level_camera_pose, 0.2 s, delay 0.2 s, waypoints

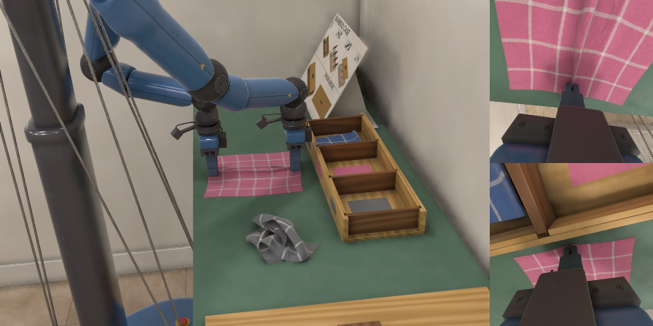R 86 810 1466, 0 100 0, 2 0 -100, 2. L -145 810 1463, 0 100 0, 1 0 -100, 2. Base. Camera 825, -3 47 88, 100 7 0
R522703617500600500502500400002 L464703616500600500501500400002 B500500500

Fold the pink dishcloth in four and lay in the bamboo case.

R522696617500600500500500400000 L464696616500600500501500400000
